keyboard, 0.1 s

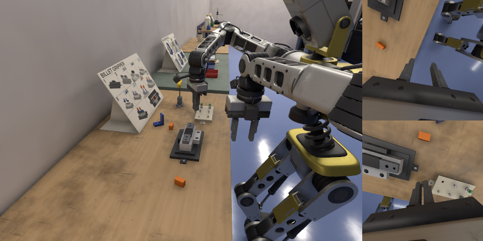R 65 401 858, 0 100 0, -33 0 95, 6. L 180 341 527, 0 100 1, 100 0 0, 40. Base. Camera 507, 0 48 88, 100 0 0

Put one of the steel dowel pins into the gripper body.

R> a6 r4 s20 q1 x6 L> d2 f2 s17
